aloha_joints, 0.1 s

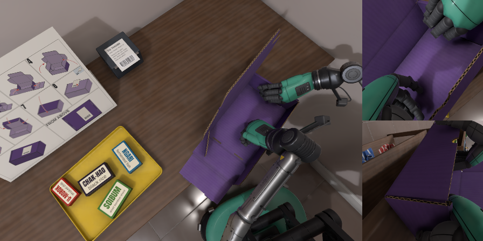R joints 31 38 -33 88 85 -53 -114, 562 -146 789, 67 18 -72, -30 95 -4, 5, tips 15 50 123, 21 69 125, 4 72 125, -12 73 121, -27 89 109. L joints 36 13 -55 105 11 -99 65, 419 -19 788, -24 -5 -97, -96 -14 24, 60, tips 16 -1 124, 20 -99 124, 4 -53 125, -12 -62 122, -28 -58 110. Torso joints 248. Base. Camera 381 244 1449, 29 -9 -95, -40 -92 -3
[0.622, 0.227, -0.966, 1.825, 0.193, -1.732, 1.139, 0.63, 0.016, -0.001, 0.124, 0.020, -0.099, 0.124, 0.004, -0.053, 0.125, -0.012, -0.062, 0.122, -0.028, -0.058, 0.110, 0.548, 0.671, -0.572, 1.534, 1.477, -0.927, -1.982, 0.05, 0.015, 0.050, 0.123, 0.021, 0.069, 0.125, 0.004, 0.072, 0.125, -0.012, 0.073, 0.121, -0.027, 0.089, 0.109, 0.248, 0.000, 0.000, 0.000]

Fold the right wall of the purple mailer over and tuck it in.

[0.620, 0.220, -0.961, 1.796, 0.217, -1.734, 1.126, 0.30, 0.016, -0.024, 0.124, 0.020, -0.082, 0.126, 0.004, -0.050, 0.123, -0.012, -0.069, 0.122, -0.028, -0.071, 0.110, 0.547, 0.666, -0.566, 1.515, 1.497, -0.931, -2.015, 0.00, 0.016, 0.068, 0.115, 0.021, 0.059, 0.123, 0.004, 0.067, 0.123, -0.012, 0.070, 0.121, -0.028, 0.090, 0.109, 0.247, 0.000, 0.000, 0.000]
